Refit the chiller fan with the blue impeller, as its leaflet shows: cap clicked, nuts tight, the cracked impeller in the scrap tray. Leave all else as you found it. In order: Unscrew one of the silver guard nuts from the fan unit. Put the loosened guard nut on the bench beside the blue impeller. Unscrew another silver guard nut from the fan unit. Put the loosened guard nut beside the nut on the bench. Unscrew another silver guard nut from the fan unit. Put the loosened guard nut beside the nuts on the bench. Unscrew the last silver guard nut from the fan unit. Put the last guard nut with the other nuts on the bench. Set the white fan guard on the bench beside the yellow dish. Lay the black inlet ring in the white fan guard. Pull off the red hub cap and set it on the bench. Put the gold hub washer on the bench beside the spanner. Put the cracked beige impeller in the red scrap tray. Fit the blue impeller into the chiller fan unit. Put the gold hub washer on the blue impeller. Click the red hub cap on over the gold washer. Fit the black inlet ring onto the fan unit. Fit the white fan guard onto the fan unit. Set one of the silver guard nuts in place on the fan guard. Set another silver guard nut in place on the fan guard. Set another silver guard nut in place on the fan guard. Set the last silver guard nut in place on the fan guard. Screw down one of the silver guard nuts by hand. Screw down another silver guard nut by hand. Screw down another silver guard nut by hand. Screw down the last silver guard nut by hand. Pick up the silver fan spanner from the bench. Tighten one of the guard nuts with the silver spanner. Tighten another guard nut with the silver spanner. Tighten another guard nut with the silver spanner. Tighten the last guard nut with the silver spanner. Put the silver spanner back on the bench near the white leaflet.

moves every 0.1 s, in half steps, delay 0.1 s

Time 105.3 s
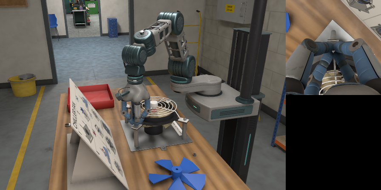C522 R490621471500600500503500600006t500488658i513500658m500513658r487500658e528535529

R501510501500566500500
R500518503500516500500
R500516500500454500500
R500508500500406500500
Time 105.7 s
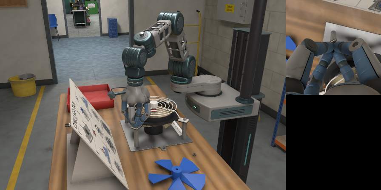C522 R490622471500600500518500598006t500488658i513500658m500513658r487500658e527535529

R500508500500382500500i499500500
R500506500500376500500i498500500
R500506500501374499500
R499508499501374499500i498500499r502500499
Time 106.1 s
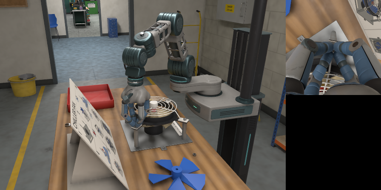C522 R490622471500600500437500577006t500488658i513500658m500513658r487500658e527536530

R500508500500376500500
R500506500500376500500i498500499m500498499
R501506499500376500500
R501506499501376499500e493512504
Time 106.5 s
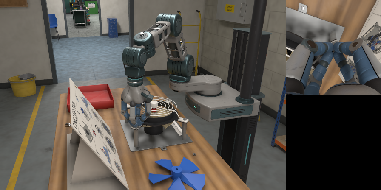C522 R490622471500600500400500510006t500488658i513500658m500513658r487500658e526537531

R500506500501376499500
R500508500500376500500r503500498
R501506499500376500500i497500499
R500506500500376500500
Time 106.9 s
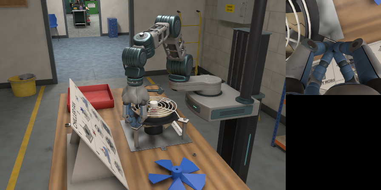C522 R490622471500600499439500421006t500488658i513500658m500513658r487500658e525539532

R500508500500376500500t500501499m500497499r504500499
R500506500501376501500
R500506500501376501500t500502499
R500506500503376500500
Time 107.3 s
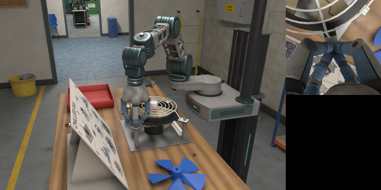C522 R490622471500600499513500401006t500487657i513500658m500512658r487500658e525539532

R500506500501376499500e494512503
R501508499500376500500r504500498
R501506501500376500500i496500498
R500506500500376500500t500502500
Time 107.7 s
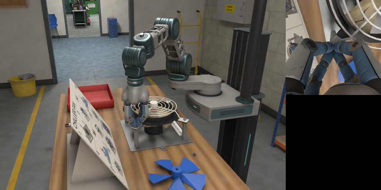C522 R490622471500600500591500458005t500488657i513500658m500512658r488500658e524541533

R500508500500376500500r504500498
R500506500500376500500
R500508500501376501500
R500508500501384501500r504500498
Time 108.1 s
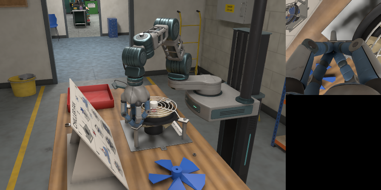C522 R490622471500600500589500545005t500488658i513500658m500512658r488500658e524542533

R500508500500424500500
R500508500t500502499i496500498
Rm500497498
hold
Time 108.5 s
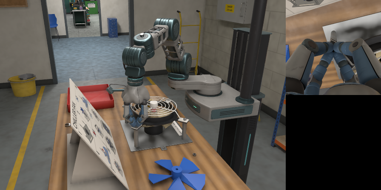C522 R490622471500600500570501571005t500488658i512500657m500512657r488500657e524542533

hold
R500496500501544499500e499504501
R500488500501590499500i495500498
R500488500500612500500t500501499i496500499m500498500r503500499
R501492501500614500500t500500499i499500500m500499500r501500500
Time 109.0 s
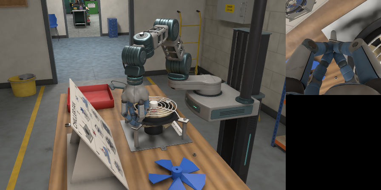C522 R490621471500600500593500536005t500488658i512500657m500512657r488500657e524542533

R500498500500612500500t500499500i501500500m500500501r500500501
R500500500500612500500r500500499
R501500499500614500500t500501500r500500499
R500500500500614500500t500501500i499500500m500499499
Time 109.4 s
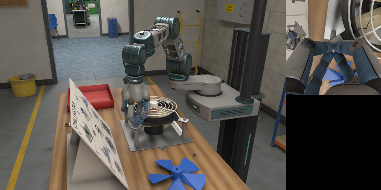C522 R490620471500600500589500455007t500487658i513500658m500513658r487500658e524540533

R500500500500612500500r501500500e500502500
R500500500500612500500r501500500
R499500501500612500500
R500500500500612500500
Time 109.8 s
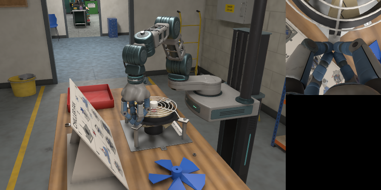C522 R490620471499600500527500404006t500487658i513500658m500513658r487500658e525540533

R500500500500614500500
R500500500499614499500
R500500500499612499500
R500500500500612500500
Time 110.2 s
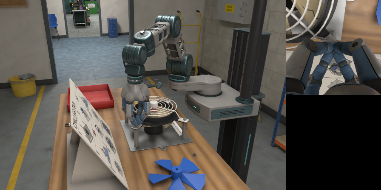C522 R490620471500600500438500422006t500487658i513500658m500513658r487500658e525538532

R500500500500612500500
R500500500500612500500
R500500500500614500500
R501500501500614500500e500500500
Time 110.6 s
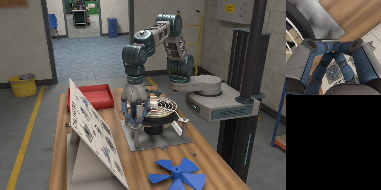C522 R490620471500600500400500493006t500487658i513500658m500513658r487500658e526537531

R500500500500612500500
R499500501500612500500
R500500500500612500500
R500500500499614501500
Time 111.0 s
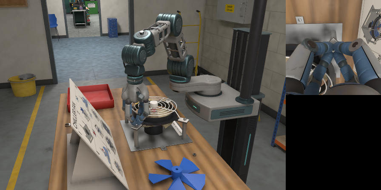C522 R490620471500600500428500569006t500487658i513500658m500513658r487500658e527536530

R501500501499614501500
R500498500500612500500
R500500500500612500500
R500502500500606500500
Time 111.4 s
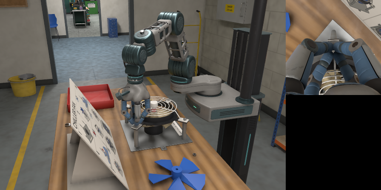C522 R490620471500600500492500600006t500487658i513500658m500513658r487500658e528535530

R501510501500566500500
R500518500500516500500
R500516500500454500500
R500508500500404500500e490510507
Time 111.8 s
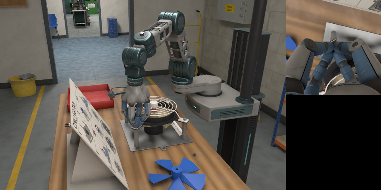C522 R490622471500600500526500596006t500487658i513500658m500513658r487500658e528535528

R500508500500382500500e489512508
R500508500500376500500
R500506500500376500500t500501499i499500499
R500506500501376499500m500498500
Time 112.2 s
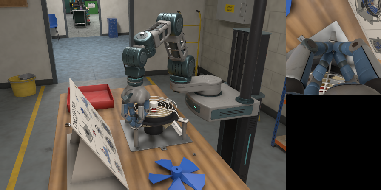C522 R490622471500600499437500577007t500487658i513500658m500513658r487500658e527536530

R500506500501376499500t500502499
R500506500500376500500i498500499r502500499
R500506500500374500500m500497499
R500506500500374500500
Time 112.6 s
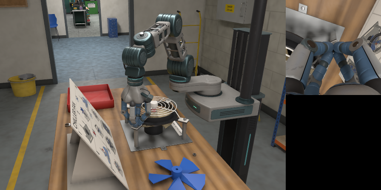C522 R490622471500600500400500510007t500487658i513500657m500513658r487500658e526537531

R501506499500376500500
R500506500500376500500
R500506500503376500500m500496498
R501506499503376500500r503500499e494514503
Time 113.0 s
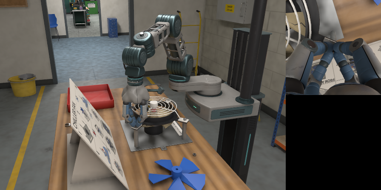C522 R490622471500600499431499428007t500487658i513500657m500513658r487500658e525538532

R501506499500376500500t500503499
R500506500500376500500i498500500
R500506500500376500500
R501506499501376499500i497500500m500496498
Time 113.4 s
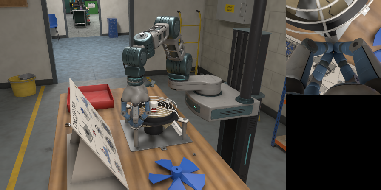C522 R490622471500600500524500403006t500487658i512500658m500513658r487500658e524540533

R500508500500376500500
R500508500501376501500r503500499
R501508499501376501500t500503499i497500499m500496498
R501508499500376500500
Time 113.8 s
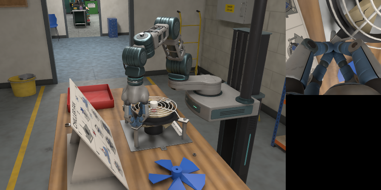C522 R490622471500600500591500458006t500488658i512500658m500513658r487500658e524541533

R500508500500376500500i497500498r504500499
R500508500500376500500m500496498
R500508500501376499500m500495498e496514504
R500508500501384499500
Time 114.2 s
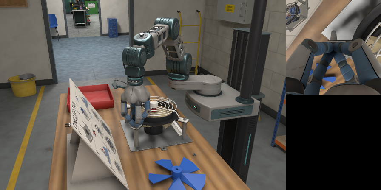C522 R490622471500600500589500545006t500488658i512500658m500512657r488500658e524542533

R501508501500424500500
Ri497500498
Rt500503498r503500498
R500508500
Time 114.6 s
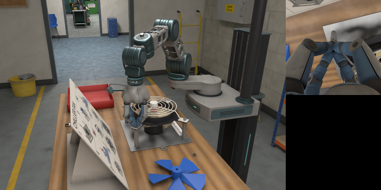C522 R490622471500600499570500571005t500488657i513500657m500512657r488500658e524542534

hold
R500502500500520500500
R500490500500558500500t500503499r504500498
R500486500500588500500i496500499
R500490500500598500500t500501500i498500500m500498499r501500499
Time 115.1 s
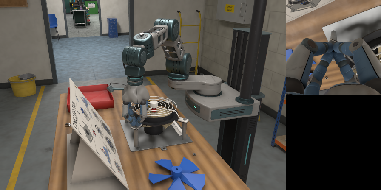C522 R490621471500600499587500549004t500489657i512500657m500511657r488500657e524541534

R501498501501600499500t500500501i499500500m500501500
R500500500501600499500i500500499r500500499
R500500500500600500500i500500499r501500500
R500500500500600500500t500500499i499500500r501500500
